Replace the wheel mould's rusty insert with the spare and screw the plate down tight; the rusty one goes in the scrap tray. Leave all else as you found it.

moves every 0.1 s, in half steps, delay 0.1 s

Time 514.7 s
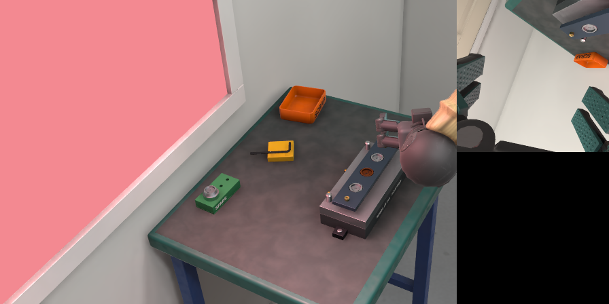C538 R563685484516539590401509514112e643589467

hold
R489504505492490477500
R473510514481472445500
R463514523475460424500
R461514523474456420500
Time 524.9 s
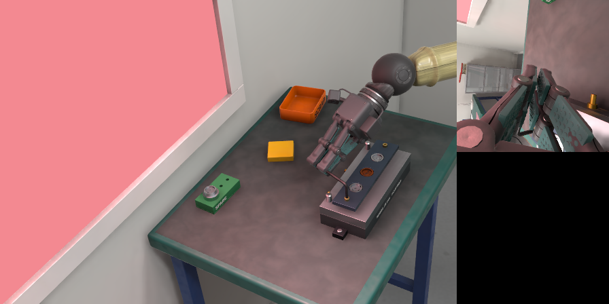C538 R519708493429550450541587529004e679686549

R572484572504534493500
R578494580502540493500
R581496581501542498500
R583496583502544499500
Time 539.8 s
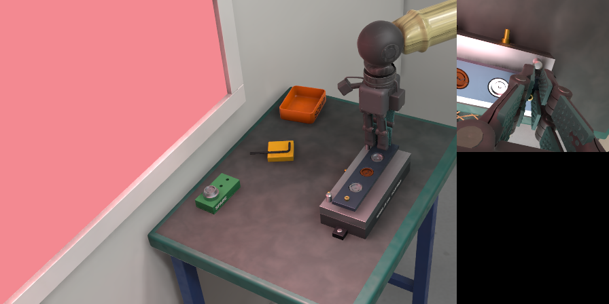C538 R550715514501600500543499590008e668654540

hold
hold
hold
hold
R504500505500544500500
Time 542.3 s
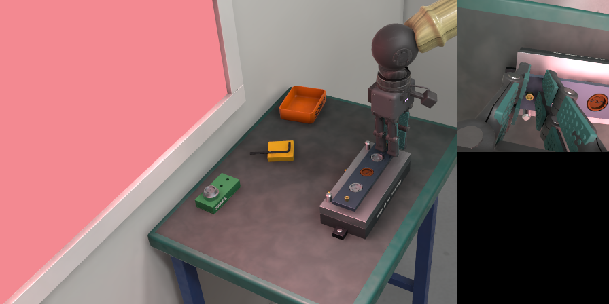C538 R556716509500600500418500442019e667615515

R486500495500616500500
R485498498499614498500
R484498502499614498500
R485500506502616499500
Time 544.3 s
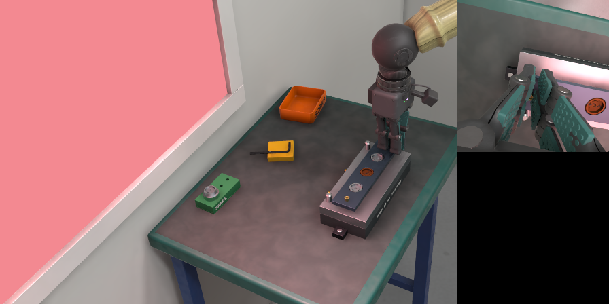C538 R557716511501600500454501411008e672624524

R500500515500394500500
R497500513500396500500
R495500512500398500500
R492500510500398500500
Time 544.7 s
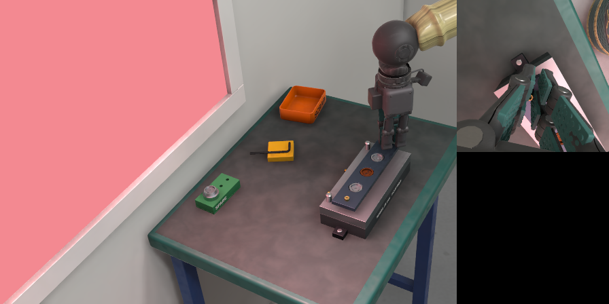C538 R557715514501600500531500405008e674634531

R490500509500398500500
R489500507500400500500
R487500506500400500500
R487500504498400501500
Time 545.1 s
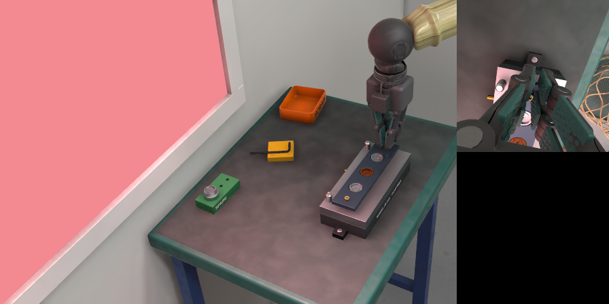C538 R555715516501600501589500454008e673642535

R486500502499398502500
R487500497501396502500
R486500495500396500500
R488500493500396500500
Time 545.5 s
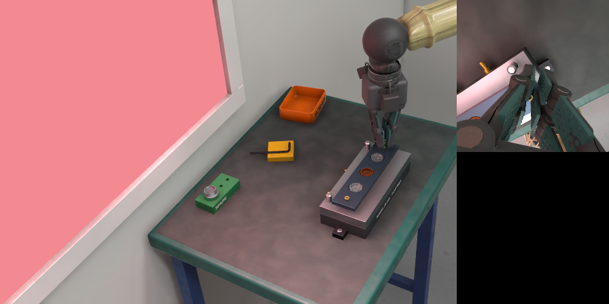C538 R552715516500600501595499531008e670649538

R489500491498396501500
R490500488498394501500
R493500489498402501510
R496500493500440500500
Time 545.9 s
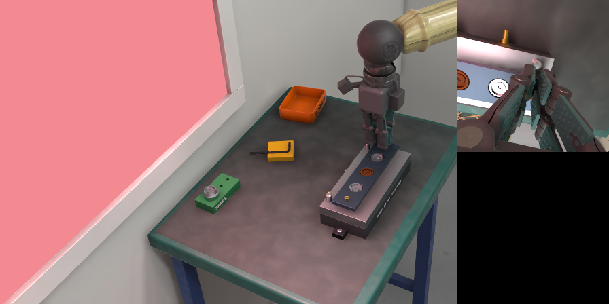C538 R550715514501600500544499590008e668655540

hold
R499502498498498501500
hold
hold
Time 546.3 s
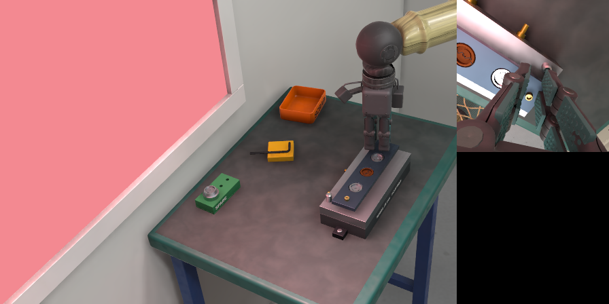C538 R550715514500600500528500596018e667655540

hold
R504500505500544500500
R507500511502590499500
R509498510502604499500
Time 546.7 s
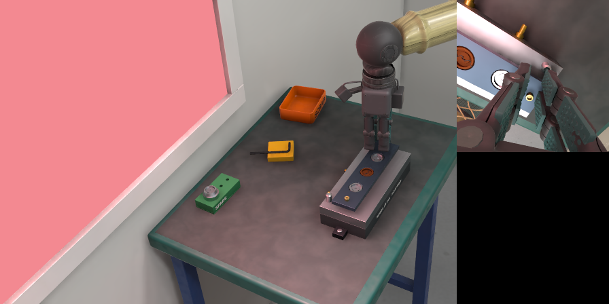C538 R550716515500600500550500587018e668653539

R510498506500604500500
R512500505501606502500
R514498505500606500500
R513498501500604500500
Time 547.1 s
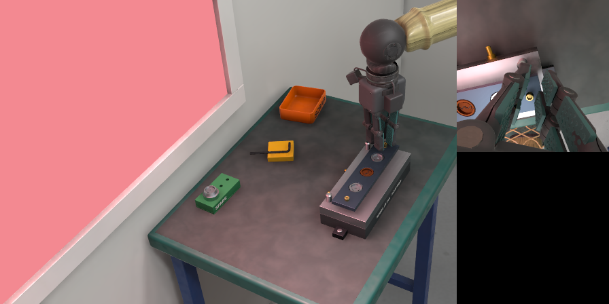C538 R553715516500600500597500524018e671647537

R512500497500602500500
R511498495500600500500
R511498493500602500500
R510498491500600500500
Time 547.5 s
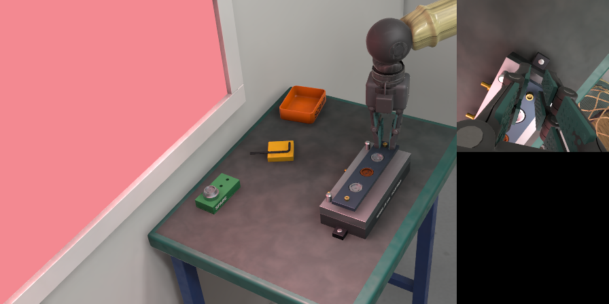C538 R555715516500600500586500449018e673639534

R509500489500600500500
R505500488500600500500
R503498487500602500500
R501498487500604500500
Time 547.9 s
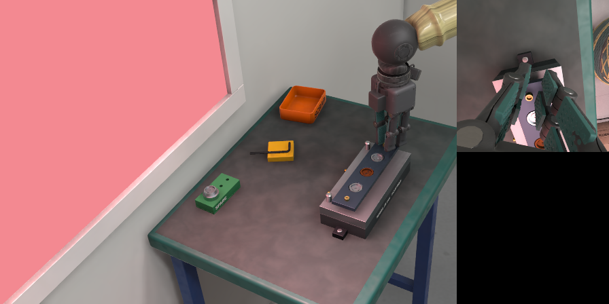C538 R557716513500600500526500403018e674631529

R498498486500604500500
R496500487499606498500
R494498487499606498500
R490498488500606500500
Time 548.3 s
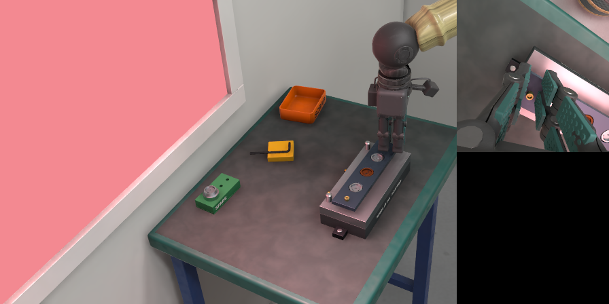C538 R557716510501600500448500414018e670621521

R489498491502610499500
R488500493502614499500
R486498495500614500500
R485498500500614500500
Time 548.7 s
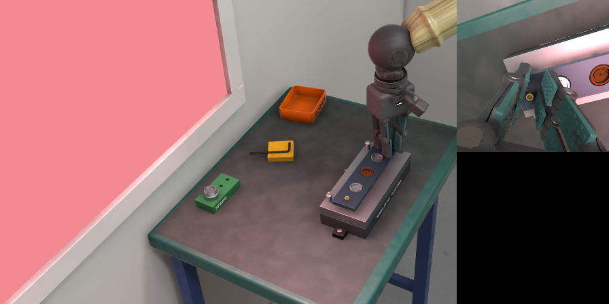C538 R554716509501600500402501483018e664610509

R484500502502616499500
R485500504502616499500
R489498507500608500482
R495498505500566500500
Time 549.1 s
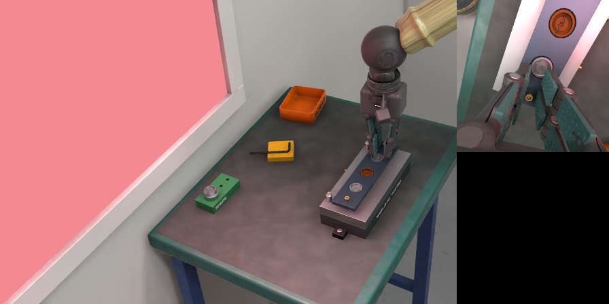C538 R551716509501600500423501564018e655601495

R499498502500522500500
hold
R502500499502492499500
R505500495502450499500
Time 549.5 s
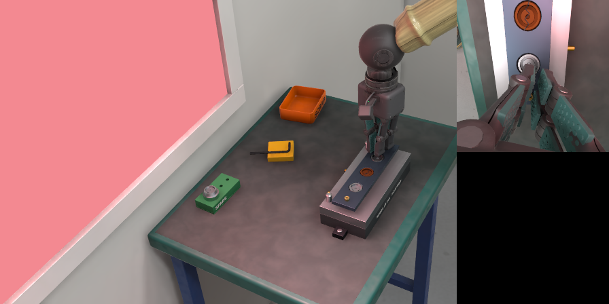C538 R551716510501600499437501578008e654600494

R510500491500406500500
R513498494498388501500
R513500496496384501500
R515500500498382501500e540552568
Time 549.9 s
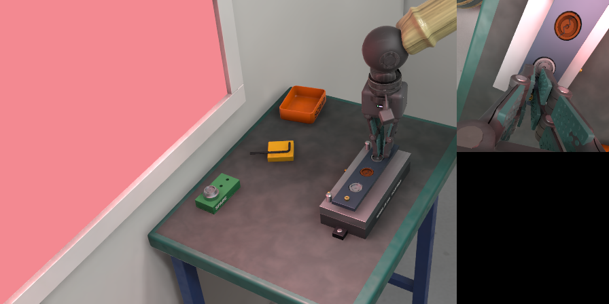C538 R553716508501600501402501520008e663608508

R513500503498384501500
R512500505498386501500
R510500508500388500500
R509500510500390500500
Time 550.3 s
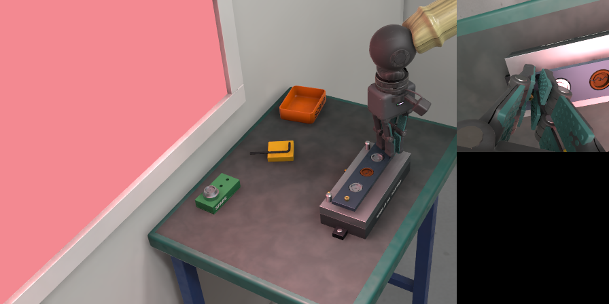C538 R556715509500600500422501437008e670619520

R505500511499394498500
R504500513499394498500
R501500512498394501500
R497500513498396501500
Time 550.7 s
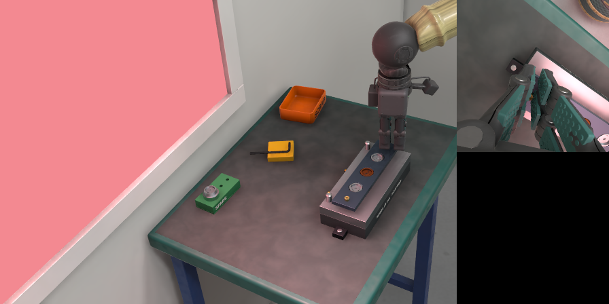C538 R557715512501600500493501400008e673630529

R495500512500398500500
R492500510501400502500
R492500508501400502500
R490500509500400500500
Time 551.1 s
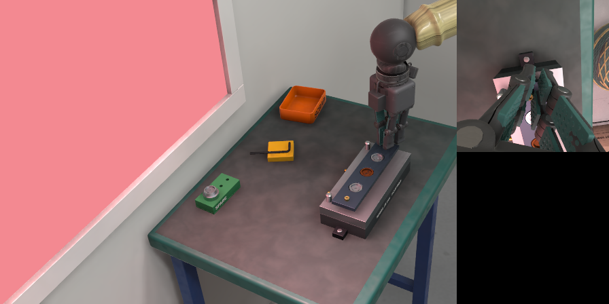C538 R556715515500600500565500424008e674639534

R487500506500400500500
R487500504501400502500
R486500502501398502500
R487500499500396500500
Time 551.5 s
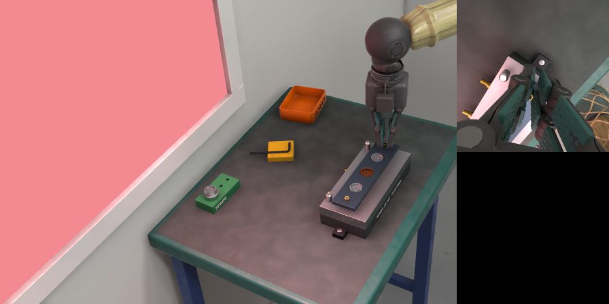C538 R554715516500600500600500491008e672646537

R486500495500396500500
R488500493500396500500
R489500491498396501500
R491500490498394501500
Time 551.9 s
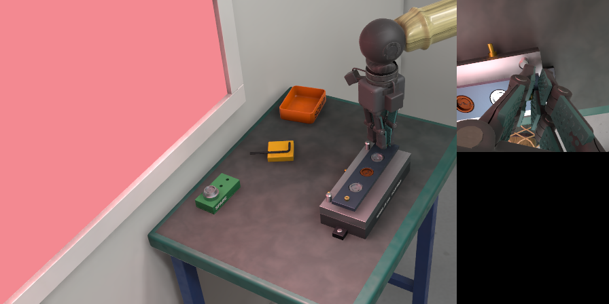C538 R551715515501600501576499565008e669652539

R493500489498400501510
R496500493500440500500
R499502498501480502500
R499502498
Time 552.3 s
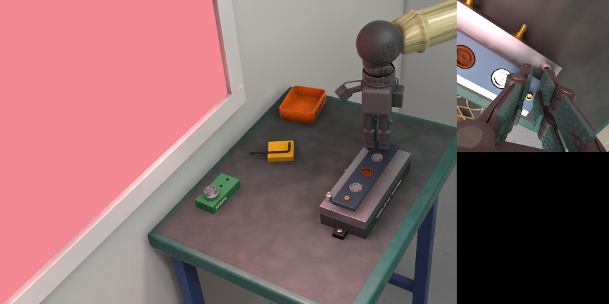C538 R550715514500600501528499596018e668656540

hold
hold
hold
hold
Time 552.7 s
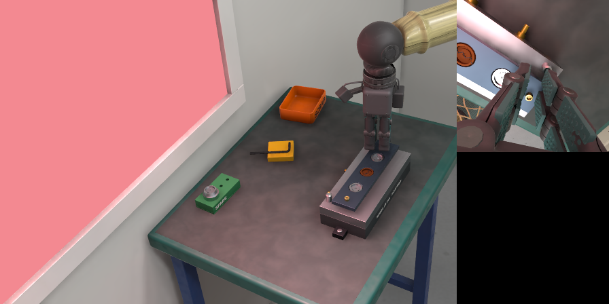C538 R550715514500600501528500596018e668656540

R504500505500546500500
R507500509500590500500
R509498510500604500500
R510498508500606500500
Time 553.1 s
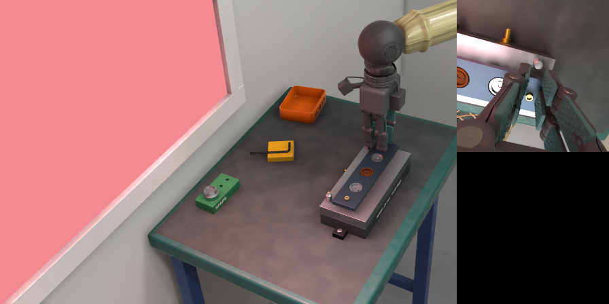C538 R551715515500600501573500568018e669652539

R512498505500606500500
R511498503500604500500
R513500501500604500500
R514500498500602500500
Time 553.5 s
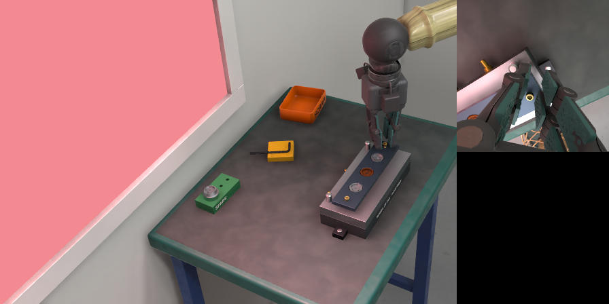C538 R554715516500600500600500494018e672645537

R512498497500600500500
R511498493500600500500
R510498491500602500500
R508498490500602500500e504470484
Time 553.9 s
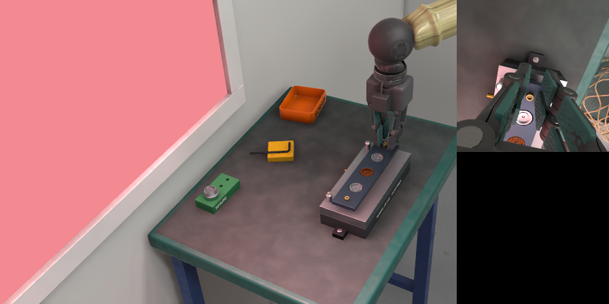C538 R556715515500600500568500426018e674638533

R505500488500600500500
R503500487500600500500
R502498485500602500500
R500498485500604500500
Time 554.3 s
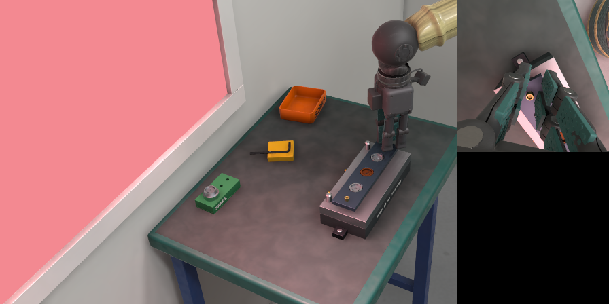C538 R557715512500600500496500400018e673630528

R496500487500606500500
R492500488500606500500
R490498488500606500500
R489498491500610500500
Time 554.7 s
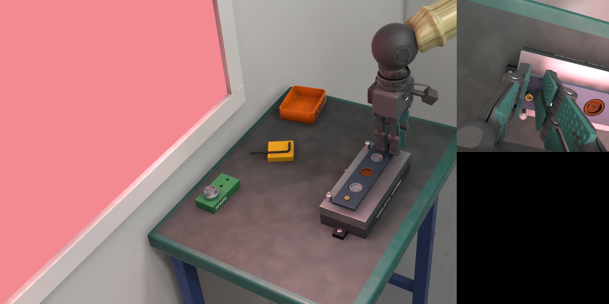C538 R556715509500600500425500434018e670620520

R488498493500612500500
R486498495500614500500e465446439
R485498500500616500500
R484498502502616499500
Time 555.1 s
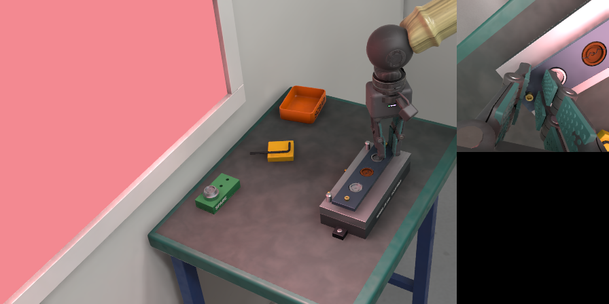C538 R553715509500600500401500516018e663608507

R487500506502616499500
R489500507500608500482
R493498504500566500500
hold
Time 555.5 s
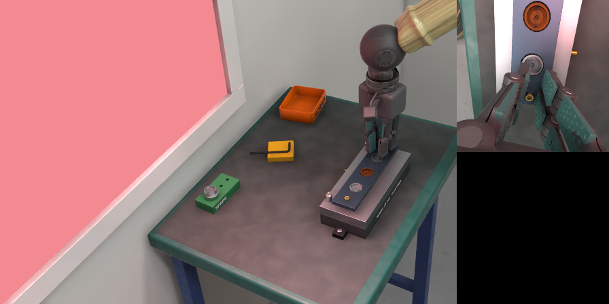C538 R551715510501600500437500577008e655600495

R500500500500502500500
R502500499500492500500
R505500496500450500500
R511500493500406500500
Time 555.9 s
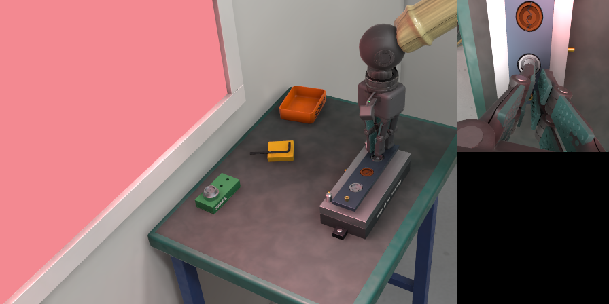C538 R551715509501600500426500567008e657602498

R513500494498388501500
R513500496498386501500e539548566
R515500500498384501500e535550561
R514500505500384500500
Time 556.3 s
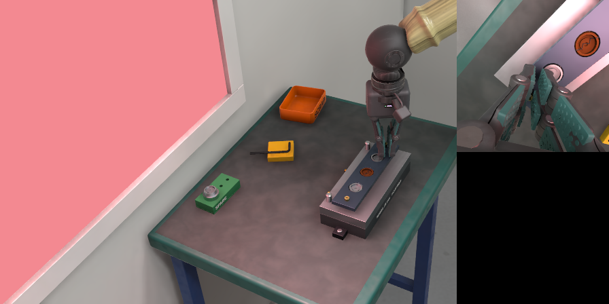C538 R554715508500600500401501487008e665611511

R512500507500384500500
R511500509499388498500
R507500511500392500500
R506500513498394501500
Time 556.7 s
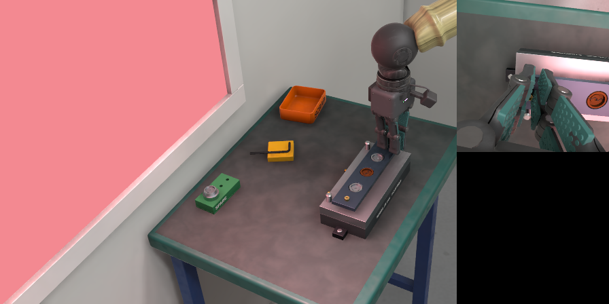C538 R557715510501600501445501416008e671623523

R502500514500394500500
R500502515500394500500
R497502513500398500500
R495502512500398500500
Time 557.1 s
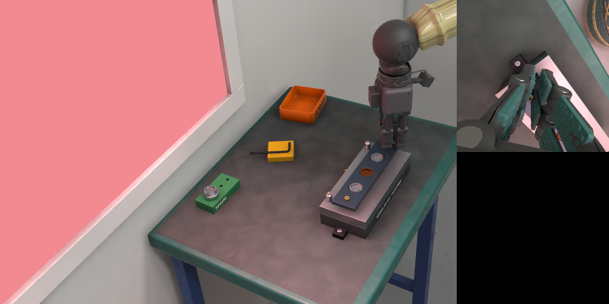C538 R557715513501600500522500402008e674633530

R492502510500400500500
R490502509500400500500
R488502508500398500500
R487502506500400500500
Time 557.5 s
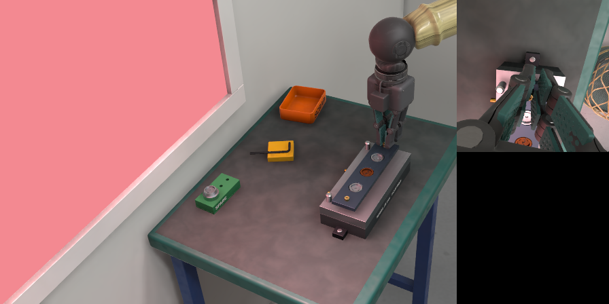C538 R556715516501600500584500446008e673641535

R487502504500400500500
R485502500498398501500
R487502497498396501500
R486502495501394502500
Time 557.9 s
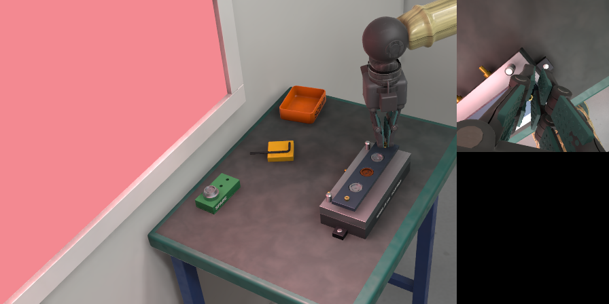C538 R553715516501600500598499521008e671648538

R488502493501394502500
R489502491498394501500
R490502488498396501500
R494502487500402500510
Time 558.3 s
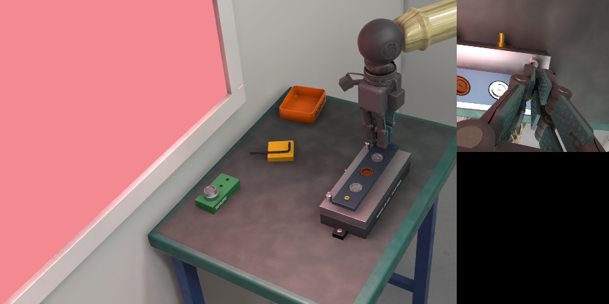C538 R550715515500600500553500585008e668654540

R498502492500438500500
R499502496
hold
hold
